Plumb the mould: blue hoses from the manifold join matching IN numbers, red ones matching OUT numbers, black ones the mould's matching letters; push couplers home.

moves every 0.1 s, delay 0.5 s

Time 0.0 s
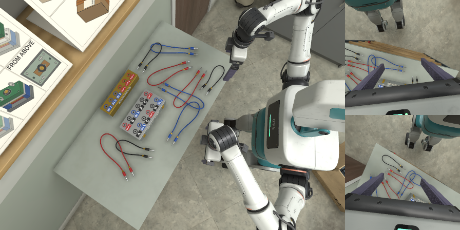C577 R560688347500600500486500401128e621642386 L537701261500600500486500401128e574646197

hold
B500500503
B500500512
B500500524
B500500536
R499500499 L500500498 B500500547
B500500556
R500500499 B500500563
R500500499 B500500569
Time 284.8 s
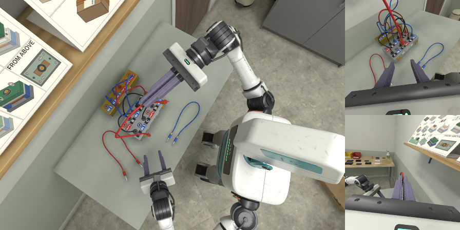C577 R480626283425528440438500578005e555666364 L478718250478571567595500532056e512706142

hold
hold
hold
hold
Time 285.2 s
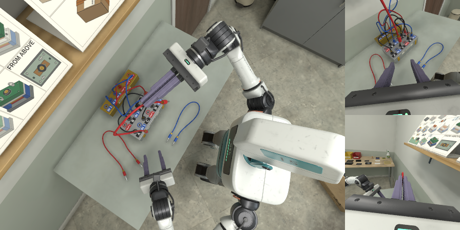C577 R480626283425528440438500578005e555666364 L478718250478571567595500531056e512706142

hold
hold
hold
hold
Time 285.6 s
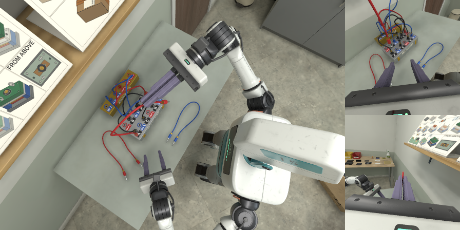C577 R480626283425528440438500578005e555666364 L478718250478571567595500531056e512706142

hold
hold
hold
hold
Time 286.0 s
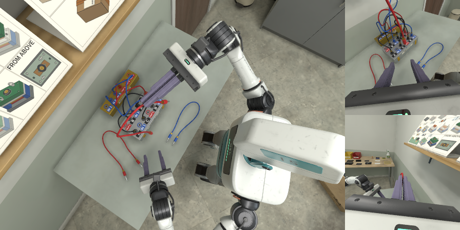C577 R480626283425528440438500578005e555666364 L478718250478571567595500531056e512706142

hold
hold
hold
hold
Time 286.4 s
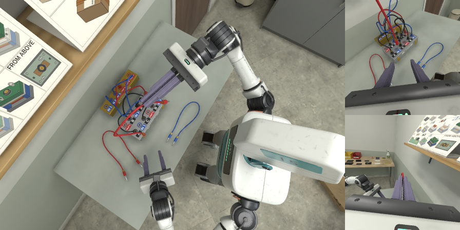C577 R480626283425528440438500578005e555666364 L478718250478571567595500531056e512706142

hold
hold
hold
hold
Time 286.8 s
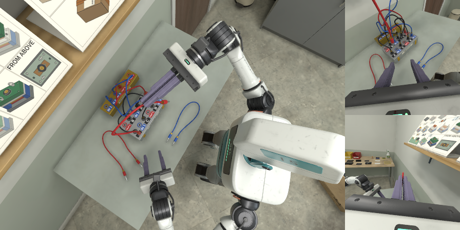C577 R480626283425528440438500578005e555666364 L478718250478571567595500531056e512706142

hold
hold
hold
hold
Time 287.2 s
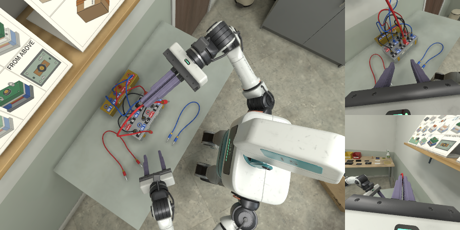C577 R480626283425528440438500578005e555666364 L478718250478571567595500531056e512706142

hold
hold
hold
R502499500 L499500501500500499497
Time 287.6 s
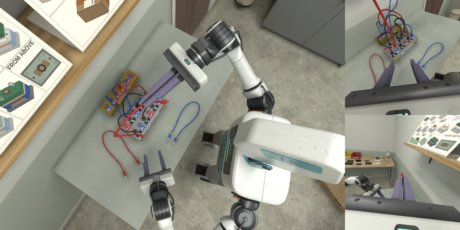C577 R480626283425528440438500578005e555666364 L478718250478571567595500531056e512706142

R504499500 L498499503
R504500498 L497498505
R502500496 L496497507499500499500
R499500493 L495497508
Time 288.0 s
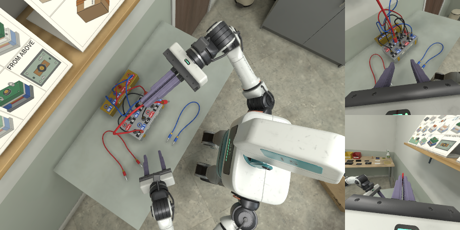C577 R480626283425528440438500578005e555666364 L478718250478571567595500531056e512706142

R497500493 L495497509500500498500
R496500495 L494497509500500498500
R495499498 L494497509499500498500
R496499503 L495497509
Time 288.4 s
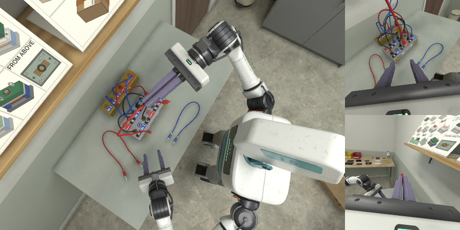C577 R482625283425528440438500578005e555666364 L477717251479571567595499531053e510706144

R498500506 L495498508499500499500
R501500507 L496498505
R503500507 L498498503
L499499502
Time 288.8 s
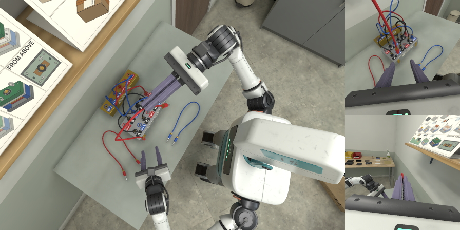C577 R481626280425528440438500578005e554665362 L475716255481572567595497530053e507705149

R501500501
hold
hold
hold
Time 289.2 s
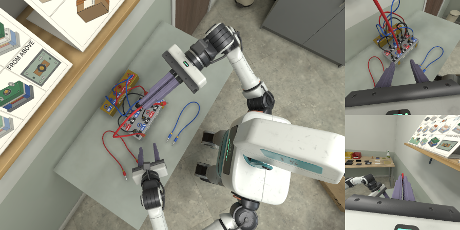C577 R480625282425528440438500578005e554666363 L472715258483574565595495530053e504704153

hold
hold
hold
hold
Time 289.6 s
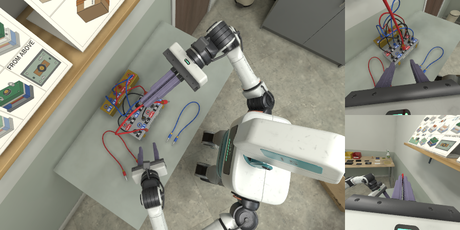C577 R480625283425528440438500578005e555666364 L472715259483574565595496530053e503704154

hold
hold
hold
hold
